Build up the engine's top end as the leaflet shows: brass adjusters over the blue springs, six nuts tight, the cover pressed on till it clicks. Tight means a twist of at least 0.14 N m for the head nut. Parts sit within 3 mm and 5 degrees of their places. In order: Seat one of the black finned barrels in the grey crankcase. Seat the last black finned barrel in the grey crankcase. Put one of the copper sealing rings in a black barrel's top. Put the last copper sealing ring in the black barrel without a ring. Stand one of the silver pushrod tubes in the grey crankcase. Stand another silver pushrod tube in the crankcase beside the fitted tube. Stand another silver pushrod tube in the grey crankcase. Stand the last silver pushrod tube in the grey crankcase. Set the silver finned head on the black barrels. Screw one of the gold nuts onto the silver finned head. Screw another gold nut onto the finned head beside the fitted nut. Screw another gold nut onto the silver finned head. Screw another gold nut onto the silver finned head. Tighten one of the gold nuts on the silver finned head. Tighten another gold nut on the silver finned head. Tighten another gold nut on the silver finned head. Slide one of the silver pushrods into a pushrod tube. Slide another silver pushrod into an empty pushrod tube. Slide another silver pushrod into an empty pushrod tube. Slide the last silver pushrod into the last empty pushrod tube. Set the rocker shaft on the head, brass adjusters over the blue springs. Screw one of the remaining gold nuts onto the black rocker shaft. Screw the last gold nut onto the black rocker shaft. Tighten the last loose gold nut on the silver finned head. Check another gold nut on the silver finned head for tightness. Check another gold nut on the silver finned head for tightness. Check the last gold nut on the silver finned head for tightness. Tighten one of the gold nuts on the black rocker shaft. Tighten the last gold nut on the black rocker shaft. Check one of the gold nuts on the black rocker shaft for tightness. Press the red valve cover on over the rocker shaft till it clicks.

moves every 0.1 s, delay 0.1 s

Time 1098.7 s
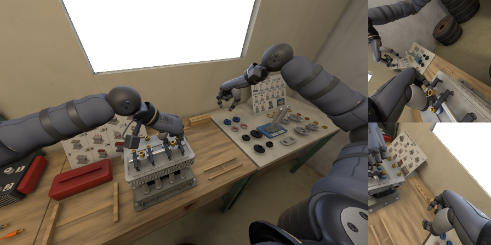C539 R545567361500600499425500566014t515526624i515567625m506544574r490540566l479539559e620553301 L492584326498598521401500488005t516467624i516440625m507455563r490457556l478459551e400549278 E477539

L499501500500519500500
L499501500499518500500t500492498i500507498
L500501500499511501500t500497499i500502499
Lt500501500i500499500
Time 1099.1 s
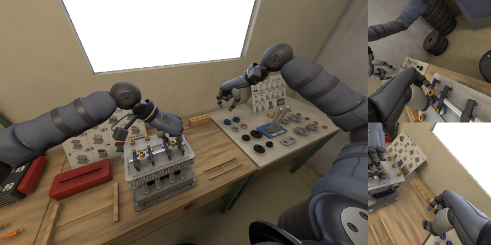C539 R545567361500600499425500566014t515526624i515567625m506544574r490540566l479539559e620553301 L492584326504598521401501516005t516468624i516440625m507455563r490457556l478459551e402554280 E477539

L500501500500501500500t500502500i501498500
Li500499500
hold
hold
